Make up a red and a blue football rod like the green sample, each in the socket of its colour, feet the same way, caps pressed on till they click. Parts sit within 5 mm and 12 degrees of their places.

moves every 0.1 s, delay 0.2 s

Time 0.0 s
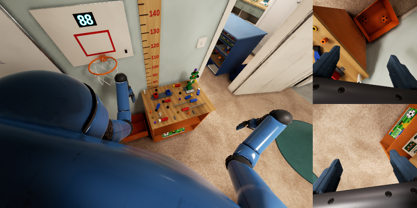C558 R651676305500600500411500546094e593638253 L444683375500600500412500547094e455648300

hold
R497504498500503501500 L508498497502500500500
R494510494501506504500 L521496492505500500500
R490516490501510506500 L532493487508500499500
R487520487501514507500 L539489482510500498500
R484522486500516509500 L535489482509500498500
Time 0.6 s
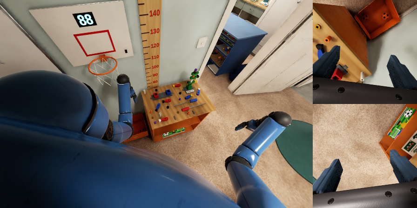C558 R649679303496600501415496552094e593639251 L450682373500600505412498547094e457650296

R483521486500516509500 L525491486507500498500
R482520487500516509500 L513495492
R481519488499516509500 L504498497501500499500
R481518488499516509500 L500500500
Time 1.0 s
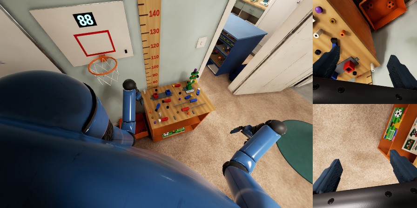C558 R642689297484599503431486571094e590642247 L463678367502598517411494546094e460653285

R482518488499516509500
R482517488498516510500
R481516488498515510500
R481514489498515509500
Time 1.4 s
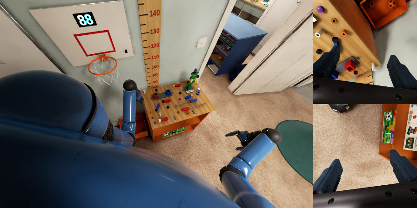C558 R634697292471596507453479586094e586645241 L464678366503598518411494546094e460653283

R480514489498516510500
R480513490497515510500
R480512490497515510500
R481511491497514509500
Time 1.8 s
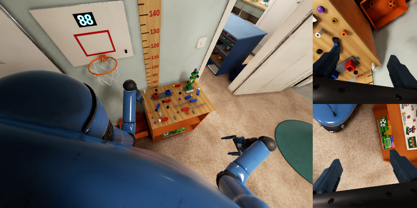C558 R625703287459591512478477595094e582648237 L464677366503598518411494546094e460653283

R482509492497513509500
R485507493497511508500
R489505495498508505500
R494503497499504503500
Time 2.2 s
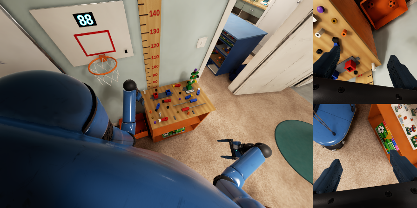C558 R617708283450585518502481598094e578650232 L463677366503598518411494546094e460653283

R498501499
hold
R500500500500500500500
hold
R500499500 B501499503
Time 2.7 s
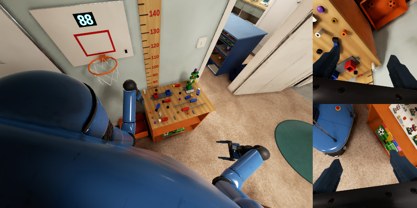C558 R615709282448583519508482598094e576651231 L463677366503598518411494546094e460653283

B505496511
B510492523
R501501501 B515488534
B520485544
B525482552
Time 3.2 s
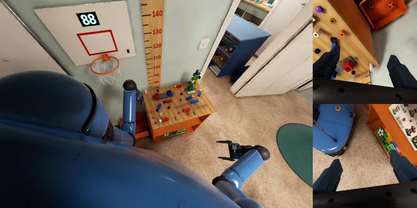C558 R615709282448583519508482598094e577651232 L464677367503598518411495546094e461653284

B528480560
B530479567
B533478572
B535476575
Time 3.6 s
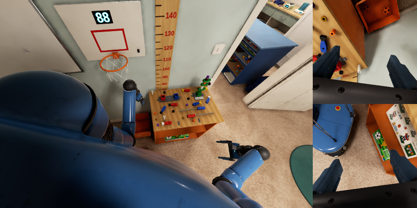C558 R615709282448583519508482598094e576651231 L463677366503598518411494546094e460653284

B535475577
B535476577
B534476575
B533477572
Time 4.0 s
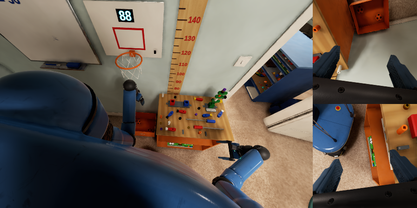C558 R615709282448583519508482598094e577651231 L464677366503598518411494546094e460653283

B530479567
B527481560
B523483552
B519486543
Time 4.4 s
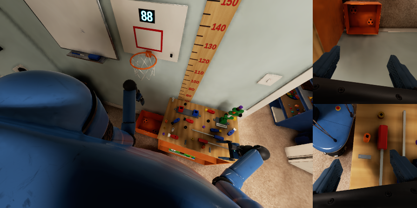C558 R614709282448583519508482598094e576651231 L463677366503598518411494546094e460653283

B514489533
B510492523
B505496512
hold
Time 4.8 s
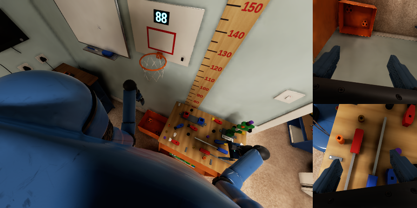C558 R614709282448583519508483598094e576651231 L463678366503598517411494546094e460653283

hold
hold
hold
hold
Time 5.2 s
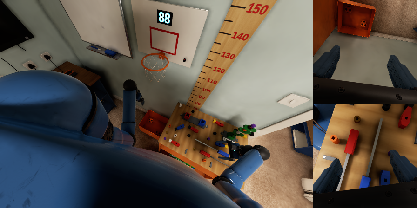C558 R615709282448583519508482598094e576651231 L463678366503598518411494546094e460653283

R500500500500501500460
R497500498499503502460
R492500495498507505460
R488500493497511507500
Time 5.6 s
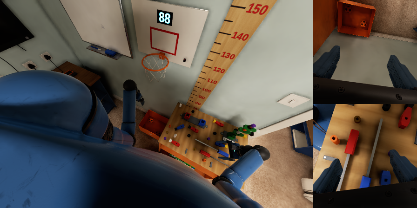C558 R614709282448583519508482598094e576651231 L463677366503598518411494546094e460653283

R486500492497513508467
R486501492497513509500
R486502492496513510500
R487504493496513509500
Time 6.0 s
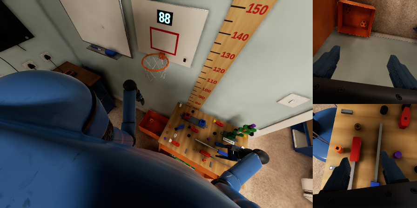C558 R610709279444579524524488596052e573652228 L464677366503598518411494546094e460653283

R488506494497511508500
R491509496498508506500
R494511498499505503500
R497507499499502502500
